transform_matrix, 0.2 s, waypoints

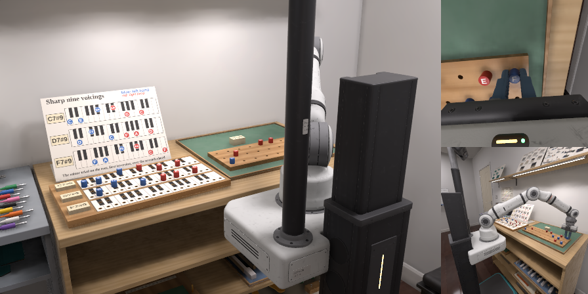R 607 -419 39, -1 1 -100, -1 -100 -1, 17. Base. Camera -757 701 586, 83 -45 -33, -48 -88 -2
matrix: 1.000 -0.010 -0.009 0.607 -0.010 -1.000 0.007 -0.419 -0.009 -0.007 -1.000 0.039; gripper: 0.017
base: 0.000 0.000 0.000

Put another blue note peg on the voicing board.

matrix: 1.000 -0.010 -0.008 0.607 -0.010 -1.000 0.007 -0.420 -0.008 -0.007 -1.000 0.048; gripper: 0.000
base: 0.000 0.000 -0.001
